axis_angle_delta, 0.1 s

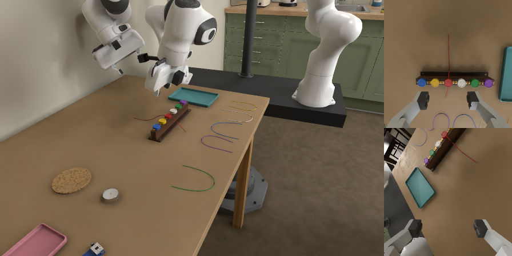R 422 -367 953, 13 62 -77, 62 -65 -43, 80. L 575 -143 945, 0 -36 -93, -100 5 -2, 58. Camera 1285 251 1292, -78 -32 -53, -37 93 -2

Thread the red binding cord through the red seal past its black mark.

right position: 0.0 0.0 0.0; rotation: -0.96 -0.15 -0.23 0.1
left position: 0.3 2.8 1.0; rotation: 0.64 0.77 -0.06 1.0
